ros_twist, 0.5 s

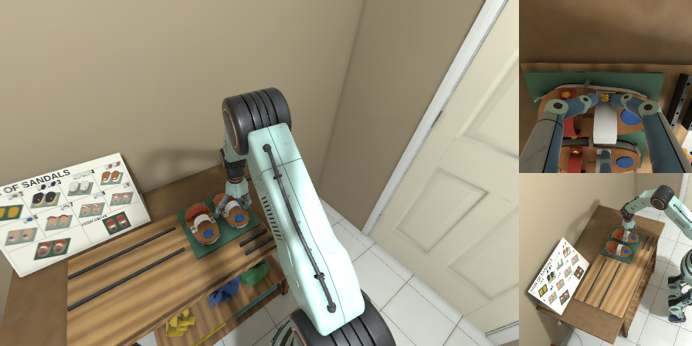R 442 -271 63, 0 -3 -100, -66 75 -2, 78, tips 0 -22 147, 15 9 146, -88 51 135. Base. Camera 23 142 737, 46 -61 -65, -80 -60 0

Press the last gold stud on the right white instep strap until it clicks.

twist: {linear: {x: -0.009, y: 0.005, z: 0.015}, angular: {x: 0.04, y: 0.00, z: 0.00}}
gripper: {position: 0.081}
thumb: {thumb_x: 0.000, thumb_y: 0.002, thumb_z: 0.000}
index: {index_x: 0.005, index_y: 0.000, index_z: 0.000}
middle: {middle_x: 0.000, middle_y: 0.000, middle_z: 0.000}
cmd_vel: {linear: {x: 0.000, y: 0.000}, angular: {z: 0.000}}
